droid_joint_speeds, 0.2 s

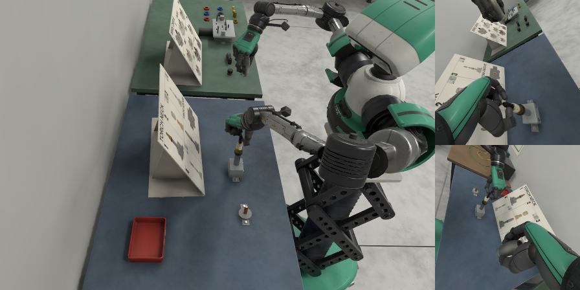R joints 79 96 -62 123 116 -66 -29, 374 -295 264, 1 1 -100, 58 81 1, 21, tips 15 29 124, 24 65 125, 6 64 124, -10 43 56, -22 42 51. L joints 121 38 -122 118 98 -30 6, 401 -5 165, 1 0 -100, -36 93 0, 8, tips 18 -30 106, 18 -64 107, 7 -44 74, -10 -40 66, -21 -39 60. Torso joints 310. Base. Camera 570 862 973, -8 -72 -69, -100 3 8

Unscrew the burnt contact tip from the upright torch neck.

[0.03, 0.02, 0.02, -0.01, 0.04, -0.03, -0.02, 0.94, 0.000, 0.000, 0.000, 0.000, 0.000, 0.000, 0.000, 0.000, 0.000, 0.000, 0.000, 0.000, 0.000, 0.000, 0.000, -0.80, 0.10, 0.87, -0.52, 1.03, -0.83, -2.28, 0.91, 0.000, 0.000, 0.000, 0.000, 0.000, 0.000, 0.000, 0.000, 0.000, 0.000, 0.000, 0.000, 0.000, 0.000, 0.000, -0.015, 0.000, 0.000, 0.00]
